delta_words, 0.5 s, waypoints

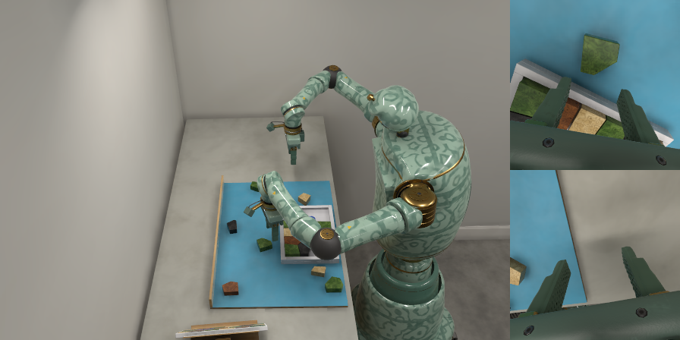R 98 1274 1694, 0 100 0, -6 0 100, 61. L 8 1306 1313, 0 100 0, -28 0 96, 55. Base. Camera 1379, -2 62 78, 100 4 0

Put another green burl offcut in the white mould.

R right 0 L left 40 down 18 near 13 ccw 6 B500500500
